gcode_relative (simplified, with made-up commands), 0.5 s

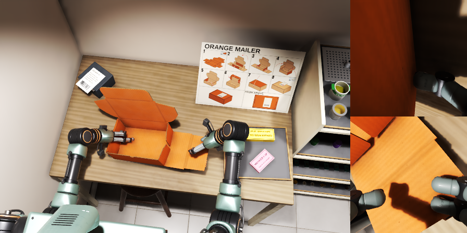R 512 -224 122, 2 50 -87, 69 -63 -35, 45, tips 0 -32 130, 12 30 131, -12 30 131. L 564 113 23, 42 -46 -78, 26 89 -38, 30, tips 0 13 130, 12 -58 149, -12 -10 129. Base. Camera 41 -193 1398, 42 5 -91, 12 -99 0

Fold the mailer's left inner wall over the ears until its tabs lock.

T1 G91 G1 X0.0 Y0.0 Z0.0 A0.0 B0.0 C0.0 S45.3
T2 G91 G1 X0.0 Y0.0 Z0.0 A0.0 B0.0 C0.0 S30.2
T2 M100 (thumb) 0.0 1.0 -0.1
T2 M100 (index) 0.0 -2.6 -0.8
T2 M100 (middle) 0.0 -2.9 2.6
